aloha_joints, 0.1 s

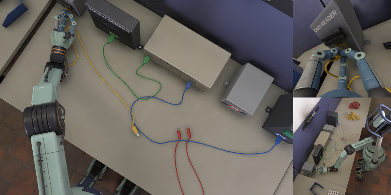R joints -44 77 67 23 -60 136, 618 521 51, 92 40 -3, 16 -43 -89, 4, tips 0 -13 146, 2 1 143, -11 9 145. Torso joints 290. Base. Camera 391 -10 1184, 10 6 -99, 54 -84 0
[-0.765, 1.338, 1.169, 0.409, -1.053, 2.377, 0.02, 0.000, -0.013, 0.146, 0.002, 0.001, 0.143, -0.011, 0.009, 0.145, 0.290, 0.000, 0.000, 0.000]

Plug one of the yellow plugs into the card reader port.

[-0.761, 1.353, 1.127, 0.410, -1.027, 2.374, 0.10, 0.000, 0.007, 0.134, -0.019, -0.011, 0.126, 0.013, -0.007, 0.127, 0.290, 0.000, 0.000, 0.000]
